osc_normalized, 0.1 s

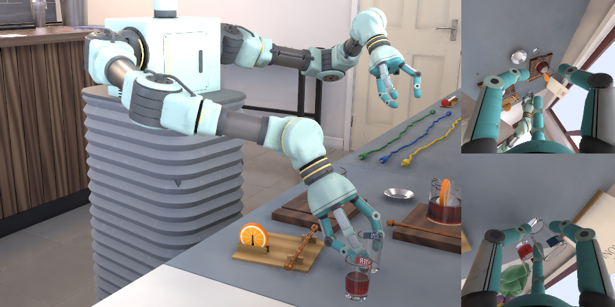R 759 -207 804, 62 1 -78, 78 3 62, 37, tips 0 -21 147, 26 14 147, -26 14 147. L 563 326 990, 58 -27 -77, 68 68 27, 60, tips 0 44 146, 21 -12 147, -38 -23 147. Base. Camera 1202 -1074 1249, -63 72 -27, 75 66 0

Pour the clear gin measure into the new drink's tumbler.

[-0.001, -0.001, -0.003, 0.004, 0.000, -0.006, 0.69, 0.000, 0.000, 0.000, 0.000, 0.000, 0.000, 0.000, 0.000, 0.000, 0.000, 0.000, 0.000, 0.000, 0.000, 0.000, 0.16, 0.000, 0.000, 0.000, 0.000, 0.000, 0.000, 0.000, 0.000, 0.000, 0.000, 0.000, 0.000]
